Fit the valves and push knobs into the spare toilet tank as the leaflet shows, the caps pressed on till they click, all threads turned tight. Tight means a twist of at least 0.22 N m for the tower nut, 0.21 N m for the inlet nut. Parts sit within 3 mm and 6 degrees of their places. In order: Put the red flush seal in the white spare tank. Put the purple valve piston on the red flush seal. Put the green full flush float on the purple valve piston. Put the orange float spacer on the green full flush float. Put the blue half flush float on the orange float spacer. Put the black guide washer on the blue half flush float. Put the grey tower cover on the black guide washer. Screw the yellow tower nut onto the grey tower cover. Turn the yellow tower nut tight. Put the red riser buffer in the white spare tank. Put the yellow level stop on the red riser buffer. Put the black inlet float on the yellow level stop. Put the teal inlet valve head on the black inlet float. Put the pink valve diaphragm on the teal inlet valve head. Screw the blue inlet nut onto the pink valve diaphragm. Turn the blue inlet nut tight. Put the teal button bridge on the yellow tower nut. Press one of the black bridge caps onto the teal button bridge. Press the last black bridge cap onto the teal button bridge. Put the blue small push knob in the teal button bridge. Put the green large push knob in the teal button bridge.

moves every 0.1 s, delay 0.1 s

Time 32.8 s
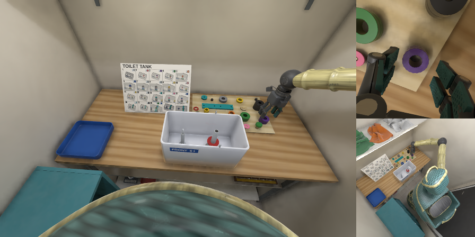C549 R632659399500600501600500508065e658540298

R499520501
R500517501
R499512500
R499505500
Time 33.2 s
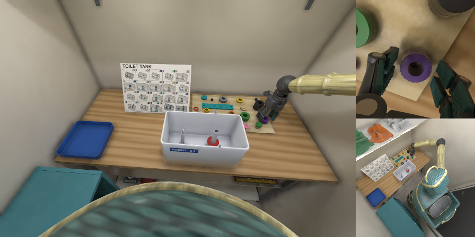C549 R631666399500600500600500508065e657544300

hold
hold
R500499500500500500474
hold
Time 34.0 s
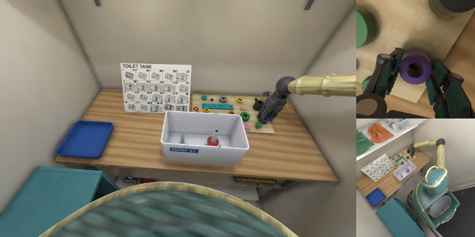C549 R631666399500600500600500508050e657544300

R498471499
R496460499
R491455496499498500500
R483454491499497500500
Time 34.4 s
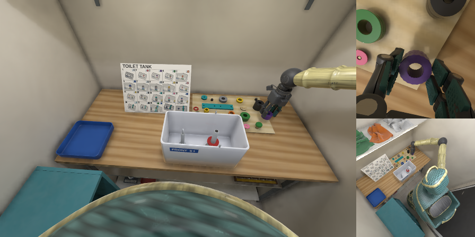C549 R630650398500600501600500509050e658536295

R474458485500496500500
R467464482500495500500
R462469479499495500500
R460472479499495500500
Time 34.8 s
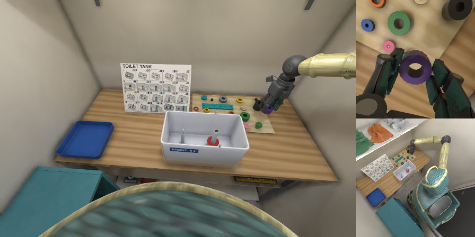C549 R617634390500600501599500516050e657525289

R460473478499496501500
R459473477499496501500
R458474477499495501500
R457477477499495500500
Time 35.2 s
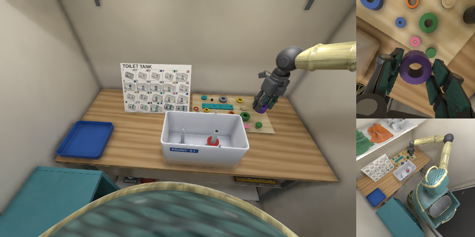C549 R600623380500600501597500523050e655517285

R456480477500495500500
R455484476500495500500
R455488475499496501500
R454493475499496501500
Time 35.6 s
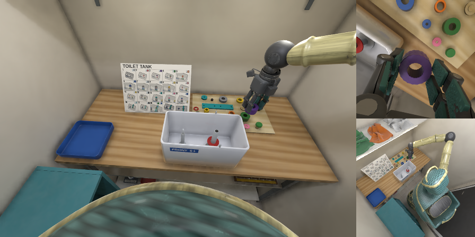C549 R584616371501600501596499529050e652510284

R453497475499495501500
R453499474500495501500
R453500474500495500500
R453501474500495500500
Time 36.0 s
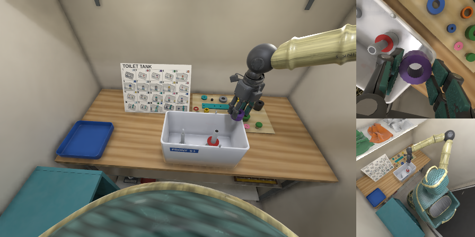C549 R561615358501600501593499537050e643503288

R456505476499496501500
R462511480499497501500
R474516486
R486518493500499501500
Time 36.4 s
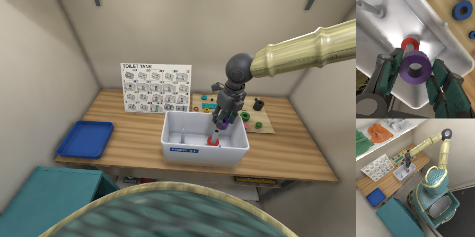C549 R547618350501600500591499541050e635500294

R495514497
hold
hold
hold
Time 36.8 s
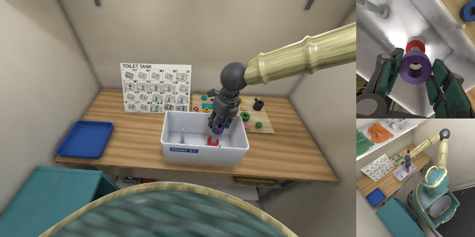C549 R545623349500600500591500541050e633501297

R499500500
R499503501
R499508501
R500512501
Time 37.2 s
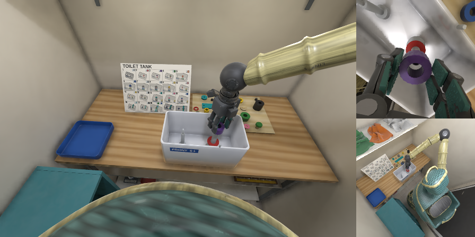C549 R544624349500600500591500541050e632501299

R500513501
R500516500
R499521499
R499525500
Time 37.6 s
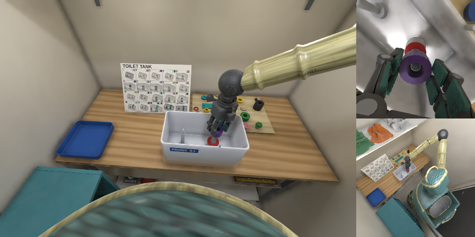C549 R544632349500600500591500541050e631504303

R500526500
R500527500
R500526500
R500526499
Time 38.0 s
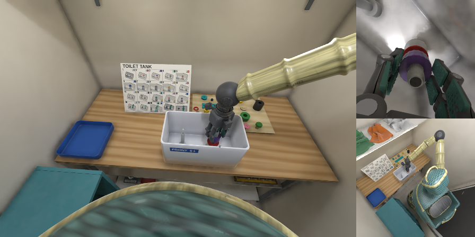C549 R544643349500600500591500541050e628509309

R500526500
R499524500
R500524500
R500520500
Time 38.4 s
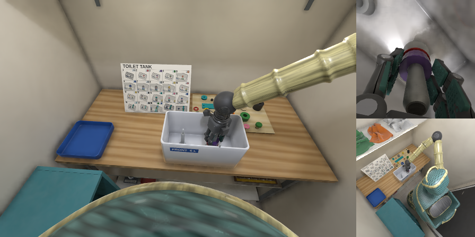C549 R544652350500600501591500541050e626514314

hold
hold
hold
R500502500
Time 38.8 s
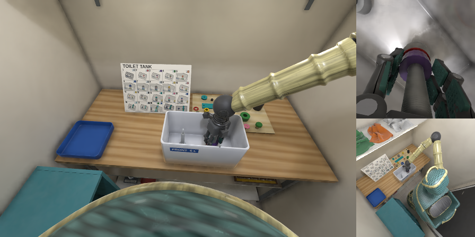C549 R544654349500600501591500541050e626515315

R500500500500500500512
hold
hold
hold
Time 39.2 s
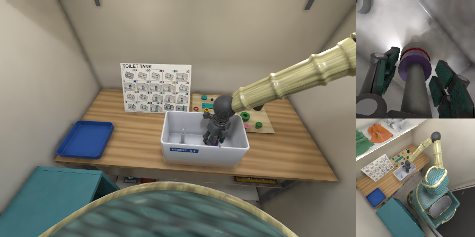C549 R544654349500600501591500541062e626515315

R499497500
R499486500
R500472500
R500459500
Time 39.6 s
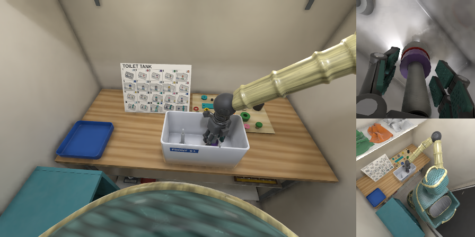C549 R544648349500600501591500541062e627511312

R500451500
R502447502
R507448506499500500509
R518460517
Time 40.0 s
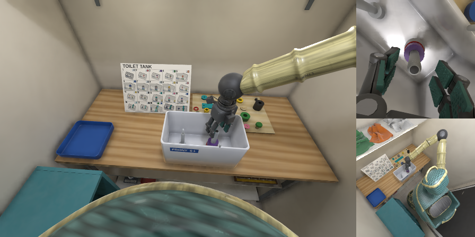C549 R546626350500600501591500542068e633502299

R530474528
R539488535
R542497538
R541501538
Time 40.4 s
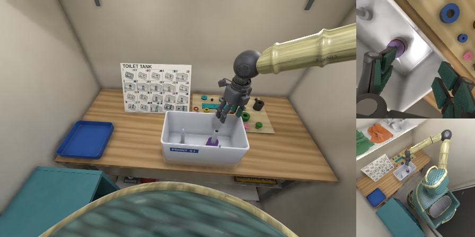C549 R558619362499600500591501542071e639504294

R540502538
R541506537
R541511537
R539518536
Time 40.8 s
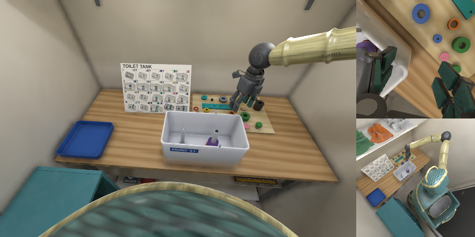C549 R578621380499600500591501542071e646514294

R536524534
R534531532
R532535530
R530539527
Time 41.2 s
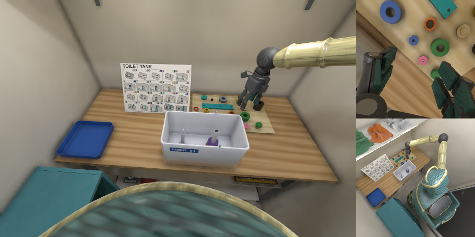C549 R592631393499600500591501542071e648521299

R527542525
R521543521501500499500
R515541515
R508534508
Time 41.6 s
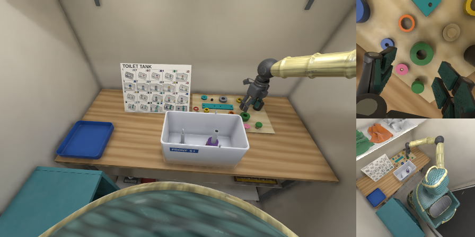C549 R603651403499600499591501541071e648536308

R503526504501500499500
R500514502
hold
hold
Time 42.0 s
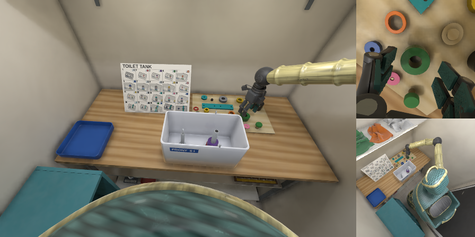C549 R604658405500600500591500541071e647540310

R500499499
hold
hold
R499509500
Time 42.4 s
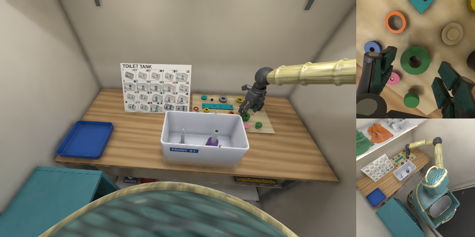C549 R604658405500600500591500541071e647540310

R499517499
R499521499
R500518500
R500512500
